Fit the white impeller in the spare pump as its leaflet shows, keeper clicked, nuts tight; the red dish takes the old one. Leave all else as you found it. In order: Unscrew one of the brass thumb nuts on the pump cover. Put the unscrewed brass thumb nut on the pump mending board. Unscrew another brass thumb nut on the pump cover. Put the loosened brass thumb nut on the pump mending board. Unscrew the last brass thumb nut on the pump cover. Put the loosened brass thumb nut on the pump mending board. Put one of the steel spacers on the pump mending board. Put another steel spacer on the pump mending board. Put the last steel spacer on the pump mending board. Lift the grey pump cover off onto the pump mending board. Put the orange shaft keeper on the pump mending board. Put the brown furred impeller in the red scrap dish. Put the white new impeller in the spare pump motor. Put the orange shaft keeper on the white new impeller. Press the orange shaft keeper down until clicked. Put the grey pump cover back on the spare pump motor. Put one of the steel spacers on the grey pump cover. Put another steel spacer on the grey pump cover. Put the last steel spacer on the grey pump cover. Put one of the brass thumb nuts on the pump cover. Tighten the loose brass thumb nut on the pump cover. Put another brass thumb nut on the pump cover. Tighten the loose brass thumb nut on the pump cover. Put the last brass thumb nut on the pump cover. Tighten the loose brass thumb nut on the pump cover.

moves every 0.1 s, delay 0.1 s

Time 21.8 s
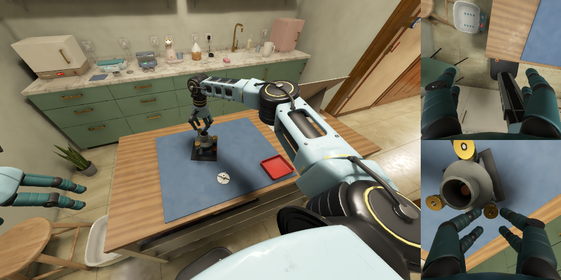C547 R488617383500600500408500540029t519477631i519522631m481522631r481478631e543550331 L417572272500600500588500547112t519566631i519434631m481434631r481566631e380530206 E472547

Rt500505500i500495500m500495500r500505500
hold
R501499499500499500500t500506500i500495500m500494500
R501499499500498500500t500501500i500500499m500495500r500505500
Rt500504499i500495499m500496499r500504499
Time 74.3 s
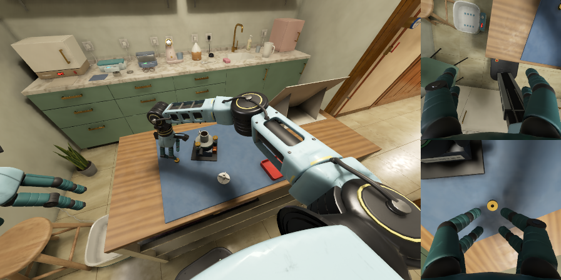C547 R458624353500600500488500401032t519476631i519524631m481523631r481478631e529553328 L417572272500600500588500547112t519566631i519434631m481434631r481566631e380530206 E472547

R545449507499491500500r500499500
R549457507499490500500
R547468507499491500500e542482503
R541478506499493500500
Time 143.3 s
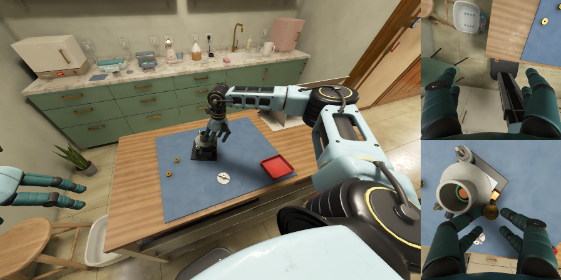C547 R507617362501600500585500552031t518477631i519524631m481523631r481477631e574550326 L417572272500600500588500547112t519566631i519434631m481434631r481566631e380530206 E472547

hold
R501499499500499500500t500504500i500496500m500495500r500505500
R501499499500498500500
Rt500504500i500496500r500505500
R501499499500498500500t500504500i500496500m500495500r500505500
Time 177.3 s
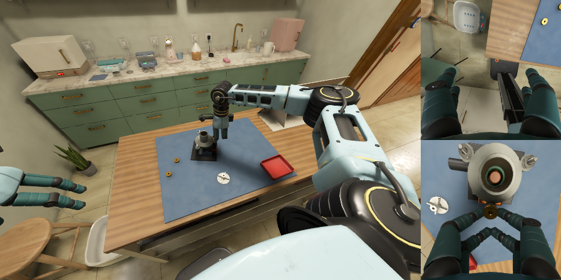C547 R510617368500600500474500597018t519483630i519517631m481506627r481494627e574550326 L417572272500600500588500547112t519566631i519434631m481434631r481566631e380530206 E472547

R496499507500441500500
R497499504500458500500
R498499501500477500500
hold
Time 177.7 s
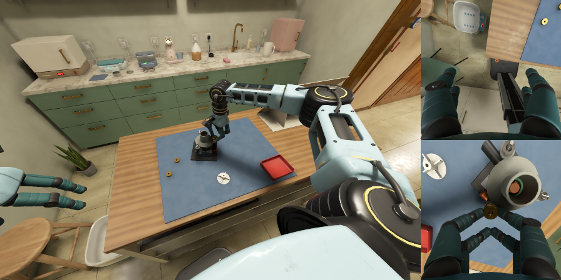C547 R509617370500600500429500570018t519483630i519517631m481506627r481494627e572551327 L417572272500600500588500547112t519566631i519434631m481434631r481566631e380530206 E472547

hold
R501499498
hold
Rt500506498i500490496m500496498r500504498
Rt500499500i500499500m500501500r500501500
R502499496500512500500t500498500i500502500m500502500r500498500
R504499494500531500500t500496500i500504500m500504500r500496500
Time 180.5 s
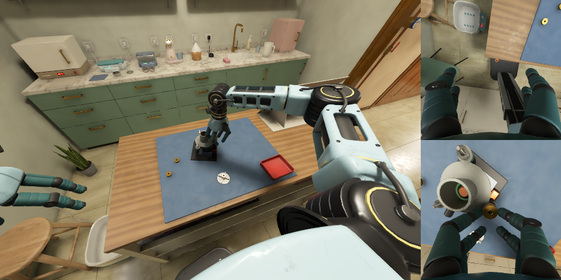C547 R508617363501600500584499555023t519479631i519518631m481516631r481485631e574550326 L417572272500600500588500547112t519566631i519434631m481434631r481566631e380530206 E472547

R505499504500460500500t500510497i500489496m500492497r500509496
R506499506500446500500t500507498i500490497m500493497r500508497
R506499507500440500500t500508498i500489496m500494498r500506498
R504499508500439500500t500509497i500487495m500495498r500505498
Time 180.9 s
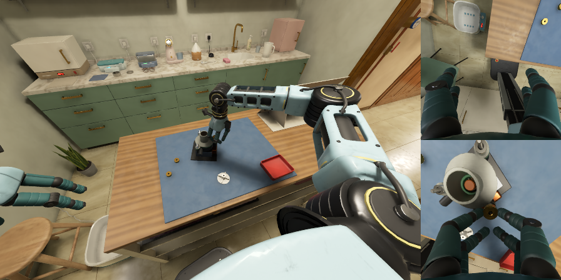C547 R509617364501600500552500586019t519482631i519517631m481510628r481492628e575550326 L417572272500600500588500547112t519566631i519434631m481434631r481566631e380530206 E472547

R503499509500438500500t500510497i500485495m500494498r500505498e498499500
R501499509500438500500t500511496i500483493m500494497r500506497e496498501
R499499509500438501500t499512495i500481492m500492496r500507496e494498502
R497499508500438500500
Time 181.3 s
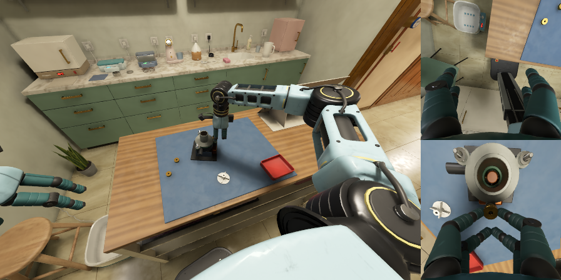C547 R510616367500600500483500599018t519483631i519517631m481507627r481494627e574550326 L417572272500600500588500547112t519566631i519434631m481434631r481566631e380530206 E472547

R496499507501441500500m500493497r500507497
R497499504501458500500t500511496
R499499501500477500500
hold
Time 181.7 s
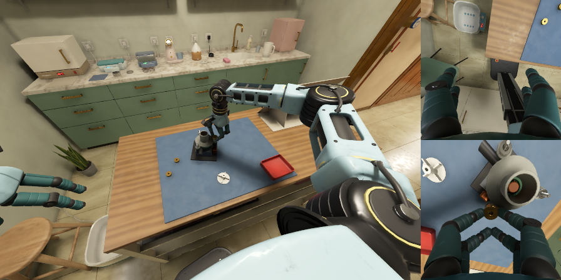C547 R509617370500600500430500571018t518483630i519517631m481507627r481495627e572550327 L417572272500600500588500547112t519566631i519434631m481434631r481566631e380530206 E472547

R501499499500498500500
hold
hold
Rt500505498i500490496m500497498r500503498
R502499498500504500500t500499500i500499500m500500499r500500499
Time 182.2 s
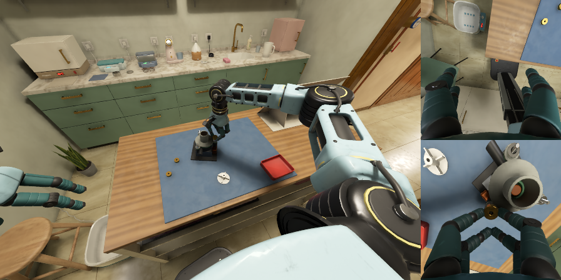C547 R509617370500600500427500569018t519483630i519518631m481507627r481495627e572550327 L417572272500600500588500547112t519566631i519434631m481434631r481566631e380530206 E472547

R503499496500521500500t500498500i500502500m500502500r500498500
R505499493500541500500t500496500i500504500m500504500r500496500
R505499491500555500500t500496500m500504501r500496501
R504499490500561500500
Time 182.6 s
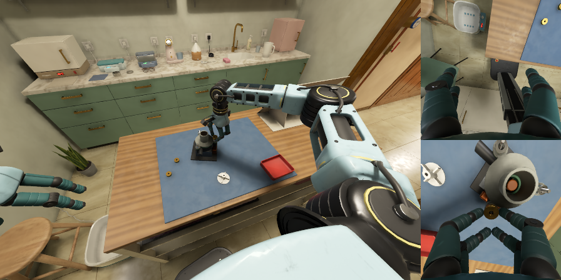C547 R510617368500600500457500590026t519480630i519522631m481510627r481492627e573550326 L417572272500600500588500547112t519566631i519434631m481434631r481566631e380530206 E472547

R502499490500562500500t500499500m500505501r500495501e504496498
R500500489500563500500m500507502r500491502
R498500489500563501500m500508503r500490503
R497500489500563500500t500499500m500507502r500491502
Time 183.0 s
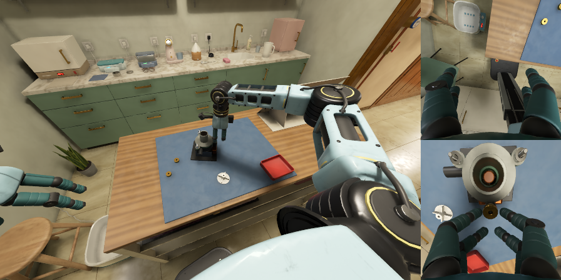C547 R510617365500600500527499596028t519478630i519522631m481516629r481484629e575550326 L417572272500600500588500547112t519566631i519434631m481434631r481566631e380530206 E472547

R495499490500563500500t500499501m500505502r500494502
R494499491500559500500m500504501r500496501
R496499494500543501500
hold
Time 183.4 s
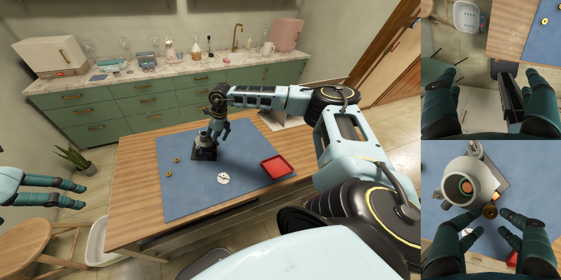C547 R508617363501600501581499558029t519477631i519522631m481522631r481478631e574550326 L417572272500600500588500547112t519566631i519434631m481434631r481566631e380530206 E472547

R500500498
hold
hold
hold
Rt500506500i500495500m500495500r500504500
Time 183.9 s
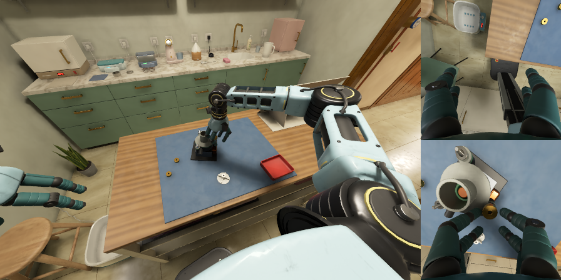C547 R508617363500600500585500553029t519477631i519522631m481522631r481478631e575550326 L417572272500600500588500547112t519566631i519434631m481434631r481566631e380530206 E472547

R500499499500499500500
R501499499500498500500t500506500m500495500
Rt500500499i500495500m500495500r500504500
R501499500500498500500i500501500r500504500
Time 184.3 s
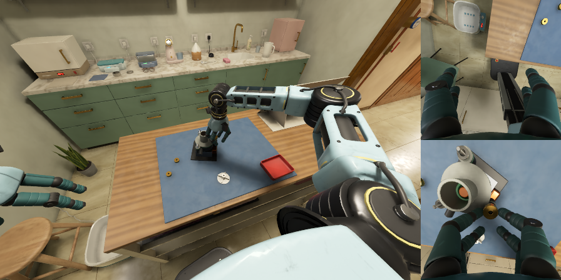C547 R508617363500600500584500554022t519481632i519519631m481517631r481482631e575550326 L417572272500600500588500547112t519566631i519434631m481434631r481566631e380530206 E472547

R501500500500494500500t500503499i500498500m500499500r500501500
R503499502500478500500t500509498i500492497m500493497r500506498
R505499504500460500500t500514496i500483494m500486494r500513495e499497500
R506499506500446500500t500515495i500479491m500483492r500517493
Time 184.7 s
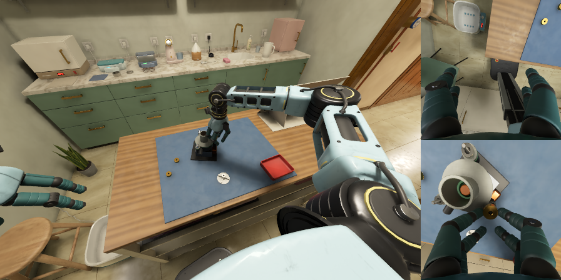C547 R509617363500600500571500570019t519483631i519518631m481510629r481488629e575550326 L417572272500600500588500547112t519566631i519434631m481434631r481566631e380530206 E472547

R506499508501440500500r500513494
R505499509501439500500t500514495i500479491m500492496
R503499509501438500500
R501499509500438500500
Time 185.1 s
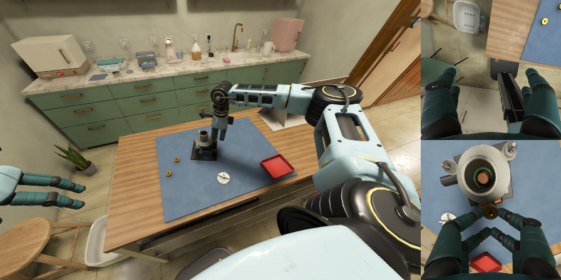C547 R510616366500600500510500600018t519483631i519517631m481505627r481493627e575549326 L417571272500600500588500547112t519566631i519434631m481434631r481566631e380530206 E472547

R499499509500438500500
R497499508500438500500e490500504
R496499507501441500500e491497503
R497499504501458500500e494498502
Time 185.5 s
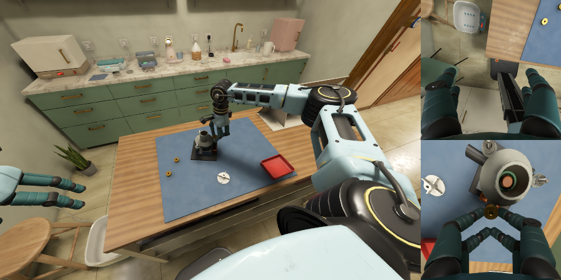C547 R509617369500600500442500582018t519484631i519517631m481505627r481493627e572550327 L417572272500600500588500547112t519566631i519434631m481434631r481566631e380530206 E472547

R498499501501477500500
hold
R501499499t499509497i500486495m500498499r500502499
Rt499508497i500488496m500499500r500500501
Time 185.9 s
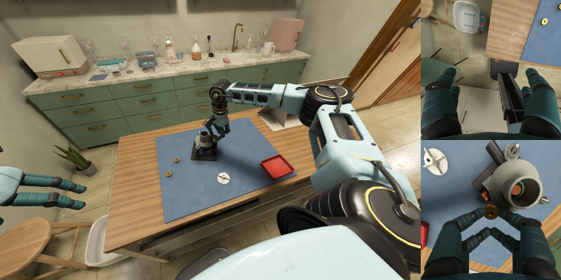C547 R509617370500600500427500569018t519484631i519518631m481505627r481493627e572550327 L417572272500600500588500547112t519566631i519434631m481434631r481566631e380530206 E472547

Rt499509497i500485494m500498499r500502499
Rt500505498i500492497m500498499r500502499
R501499499500501500500t501500500i500499500m500499500r500501499
R502499497500512500500t501498500i500502500m500502500r500498500
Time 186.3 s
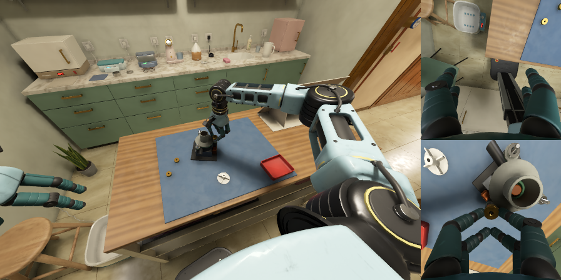C547 R509617370500600500427500569020t519483631i519519631m481506627r481492628e572550327 L417572272500600500588500547112t519566631i519434631m481434631r481566631e380530206 E472547

R504499495500531500500t500496500i500503500m500504500r500496500
R505499492500549500500t500494500i500505499m500510501r500492501
R504500490500559500500t499495500m500512502r500490502
R503500489500562500500t499498500i500501500m500511503r500490503
